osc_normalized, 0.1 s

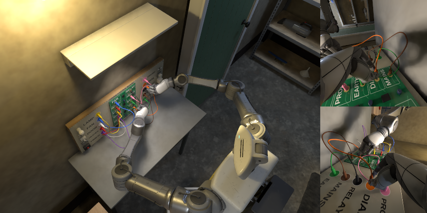R 786 -180 235, 86 13 -50, -15 99 0, 0, tips 17 39 134, 17 62 136, 7 49 67, -12 47 60. L 779 -52 126, 86 -11 -50, 12 99 0, 0, tips 17 -39 134, 17 -62 135, 7 -49 67, -11 -47 60. Base. Camera 113 529 1492, 35 -43 -83, -72 -69 6

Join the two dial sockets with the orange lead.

[0.014, 0.001, 0.001, 0.000, 0.001, 0.005, 1.00, 0.000, 0.000, 0.000, 0.000, 0.000, 0.000, 0.000, 0.000, 0.000, 0.000, 0.000, 0.000, 0.016, 0.002, 0.002, 0.007, -0.001, -0.005, 0.99, 0.000, 0.000, 0.000, 0.000, 0.000, 0.000, 0.000, 0.000, 0.000, 0.000, 0.000, 0.000, 0.000, 0.000, 0.000]
